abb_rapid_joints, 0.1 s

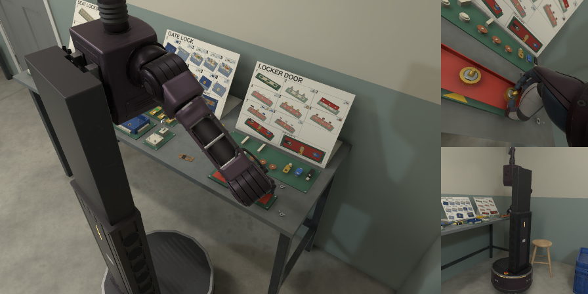R joints 6 59 -63 98 -13 -37 89, 336 -276 824, 0 0 -100, 100 -4 0, 13, tips 13 21 91, 14 57 91, 6 36 58, -9 35 51, -18 33 47. Torso joints 853. Base. Camera -311 -772 1803, 49 54 -68, 74 -67 0
MoveAbsJ [5.9,58.8,-63.3,98.2,-13.5,-36.8,89.2], vmax, fine, tool0;
g_MoveTo 13.0;
Set_thumb [12.9,21.0,90.6];
Set_index [14.3,56.9,91.2];
Set_middle [5.6,36.3,58.4];
Set_ring [-8.8,34.6,51.2];
Set_little [-18.4,33.2,46.5];
Set_torso [853.4];
Set_base [0.0,0.0,0.0];

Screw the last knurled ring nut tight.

MoveAbsJ [10.1,61.4,-68.0,95.4,-13.1,-23.8,80.6], vmax, fine, tool0;
g_MoveTo 14.7;
Set_thumb [11.9,19.0,90.6];
Set_index [14.3,58.9,91.3];
Set_middle [5.6,36.3,58.3];
Set_ring [-8.4,34.2,51.8];
Set_little [-18.0,33.1,46.8];
Set_base [0.1,-0.1,0.0];
